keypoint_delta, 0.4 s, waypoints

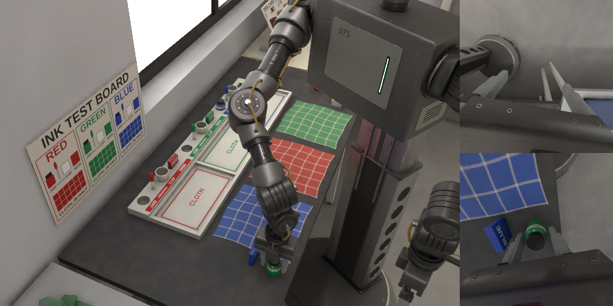R 127 1036 730, 0 100 0, 91 0 -41, 50. L 394 853 530, 0 100 0, -58 0 -81, 110. Base. Camera 1075, 0 65 76, 100 0 0

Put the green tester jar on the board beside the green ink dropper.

R500500500508499497493499504 L500500500 B500500500
